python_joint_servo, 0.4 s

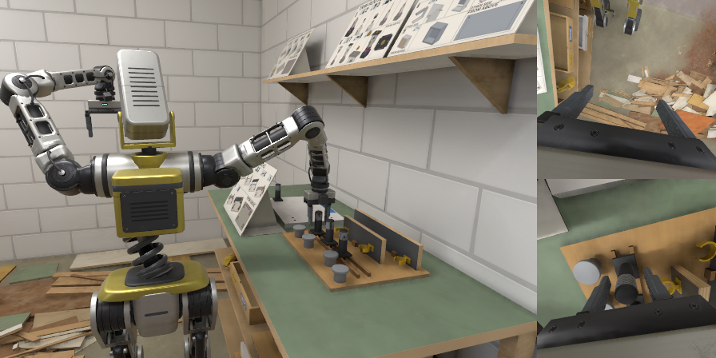R joints 31 129 -77 104 -59 49 -32, 147 -601 917, 1 0 -100, 0 -100 0, 58. L joints 154 29 -122 89 -37 100 -132, 373 153 1246, 0 0 -100, 0 100 0, 110. Torso joints 400. Base. Camera -1030 -52 1371, 94 -27 -22, -28 -96 1
right.servo_j([0.539, 2.258, -1.346, 1.822, -1.024, 0.855, -0.563])
right.gripper.move(0.058)
left.servo_j([2.696, 0.511, -2.126, 1.546, -0.653, 1.738, -2.308])
left.gripper.move(0.110)
torso.move(0.400)
base.move(0.000, 0.000, 0.000)

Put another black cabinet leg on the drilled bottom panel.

right.servo_j([0.538, 2.257, -1.345, 1.821, -1.024, 0.855, -0.561])
right.gripper.move(0.000)
